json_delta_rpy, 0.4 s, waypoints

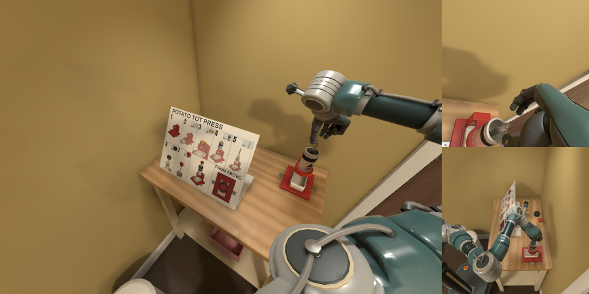R 198 -604 250, -3 -10 -99, -23 -97 10, 40, tips 15 19 124, 23 75 125, 6 74 125, -10 40 66, -21 39 60. Base. Camera 112 -64 564, 57 -52 -64, -68 -73 0

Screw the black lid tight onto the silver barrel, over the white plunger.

{"arm": {"position": {"x": 14.8, "y": 3.6, "z": 31.1}, "rotation": {"roll": -6.9, "pitch": -2.9, "yaw": 9.7}, "grip": 0.64, "thumb": {"thumb_x": 0.0, "thumb_y": -12.8, "thumb_z": 0.0}, "index": {"index_x": 0.0, "index_y": 13.4, "index_z": 0.0}, "middle": {"middle_x": 0.0, "middle_y": 13.9, "middle_z": 0.0}, "ring": {"ring_x": -0.1, "ring_y": 0.1, "ring_z": -0.6}, "little": {"little_x": 0.2, "little_y": 0.3, "little_z": -0.2}}}
